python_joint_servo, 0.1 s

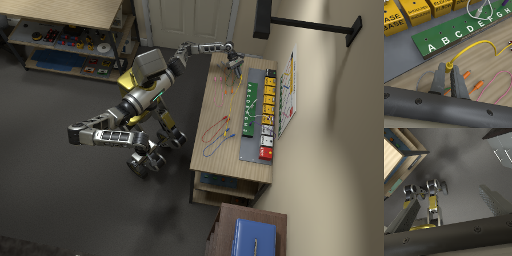R joints -7 126 31 108 -49 97 -148, 339 -318 335, 0 0 -100, 0 -100 0, 110. L joints 133 131 -113 99 -86 73 -43, 296 583 105, 66 -16 -73, -22 -97 1, 12. Torso joints 325. Base. Camera 836 -627 1634, -30 39 -87, 77 64 3
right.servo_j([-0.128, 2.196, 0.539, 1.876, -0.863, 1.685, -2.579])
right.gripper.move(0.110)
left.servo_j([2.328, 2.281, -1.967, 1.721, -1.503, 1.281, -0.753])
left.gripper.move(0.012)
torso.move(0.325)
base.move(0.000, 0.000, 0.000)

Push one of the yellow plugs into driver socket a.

right.servo_j([-0.128, 2.195, 0.538, 1.877, -0.865, 1.684, -2.579])
left.servo_j([2.444, 2.205, -2.131, 1.620, -1.582, 1.054, -0.623])
left.gripper.move(0.000)
